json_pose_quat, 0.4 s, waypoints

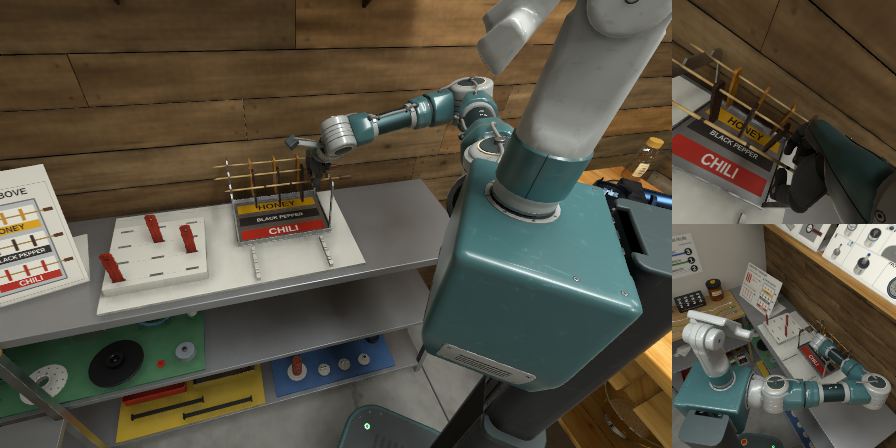R 473 -383 180, 7 5 -100, 61 -80 0, 11, tips 18 28 106, 18 65 108, 6 44 74, -10 39 65, -21 39 59. Base. Camera 146 370 760, 23 -71 -67, -93 -37 7
{"arm": {"position": [0.473, -0.383, 0.180], "rotation": [0.013, -0.947, -0.320, -0.042], "gripper": 0.011, "thumb": [0.018, 0.028, 0.106], "index": [0.018, 0.065, 0.108], "middle": [0.006, 0.044, 0.074], "ring": [-0.010, 0.039, 0.065], "little": [-0.021, 0.039, 0.059]}, "base": [0.000, 0.000, 0.000]}

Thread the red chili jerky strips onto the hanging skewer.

{"arm": {"position": [0.464, -0.385, 0.219], "gripper": 0.012, "ring": [-0.010, 0.040, 0.066]}}
